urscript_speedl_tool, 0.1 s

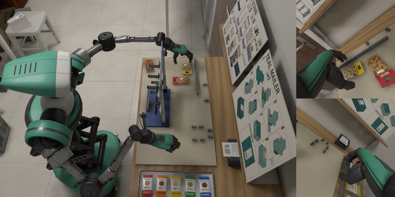R 23 1139 512, 25 97 -1, 97 -25 -6, 30, tips 15 24 125, 23 69 125, 7 69 125, -10 40 66, -21 39 59. L 132 1184 1107, 17 98 -3, -98 17 3, 76, tips 15 -1 125, 24 -92 126, 6 -92 126, -10 -40 66, -21 -39 60. Base. Camera 2079, -6 82 57, 100 7 0

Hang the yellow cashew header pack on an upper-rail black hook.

speedl(in_tool([0.000, 0.000, 0.000, 0.00, 0.00, 0.00]), a=5) # right
rq_move(176) # right
set_thumb([0.000, 0.000, 0.000]) # right
set_index([0.000, 0.000, 0.000]) # right
set_middle([0.000, 0.000, 0.000]) # right
set_ring([0.000, 0.000, 0.000]) # right
set_little([0.000, 0.000, 0.000]) # right
speedl(in_tool([-0.050, -0.042, 0.020, -0.31, -0.06, 0.07]), a=5) # left
rq_move(54) # left
set_thumb([0.000, 0.000, 0.000]) # left
set_index([0.000, 0.000, 0.000]) # left
set_middle([0.000, 0.000, 0.000]) # left
set_ring([0.000, 0.000, 0.000]) # left
set_little([0.000, 0.000, 0.000]) # left
set_base([0.000, 0.000, 0.00])
